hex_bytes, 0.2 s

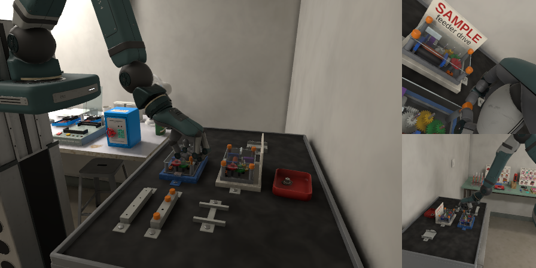R -20 268 547, 11 99 -6, 87 -12 -48, 0, tips 18 35 106, 19 57 107, 7 44 63. Base. Camera 315, 0 33 94, 100 -1 0

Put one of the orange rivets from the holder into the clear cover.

8037F7851800800800FFF800800800800800800800800800800800800
